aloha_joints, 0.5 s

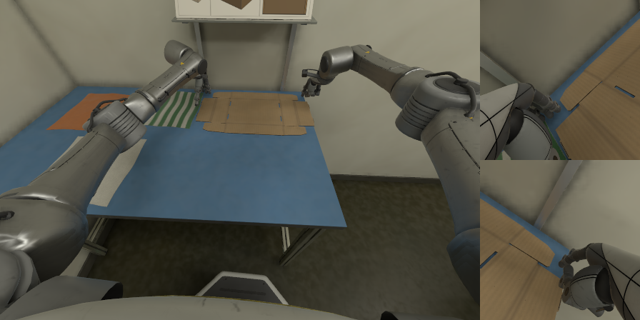R joints 81 38 -76 35 -97 53 -161, 874 -237 834, -5 1 -100, 100 -5 -6, 0, tips 27 85 102, 31 119 131, 5 44 71, -11 41 64. L joints 68 32 -42 54 51 -67 20, 877 244 834, -6 1 -100, -99 15 6, 104, tips 9 10 133, 25 -113 135, 6 -113 136, -11 -113 132. Torso joints 591. Base. Head 5 50. Camera 134 7 1285, 64 6 -77, 9 -100 0
[1.180, 0.552, -0.735, 0.948, 0.895, -1.176, 0.347, 1.00, 0.009, 0.010, 0.133, 0.025, -0.113, 0.135, 0.006, -0.113, 0.136, -0.011, -0.113, 0.132, 1.420, 0.669, -1.330, 0.617, -1.693, 0.923, -2.805, 0.00, 0.027, 0.085, 0.102, 0.031, 0.119, 0.131, 0.005, 0.044, 0.071, -0.011, 0.041, 0.064, 0.591, 0.000, 0.000, 0.000, 0.086, 0.871]

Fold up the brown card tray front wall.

[1.165, 0.541, -0.740, 0.930, 0.885, -1.150, 0.342, 1.00, 0.009, 0.010, 0.133, 0.025, -0.113, 0.134, 0.006, -0.113, 0.136, -0.011, -0.113, 0.132, 1.401, 0.639, -1.336, 0.572, -1.700, 0.897, -2.805, 0.00, 0.027, 0.086, 0.102, 0.031, 0.118, 0.131, 0.006, 0.043, 0.070, -0.011, 0.041, 0.064, 0.591, 0.000, 0.000, 0.000, 0.087, 0.871]
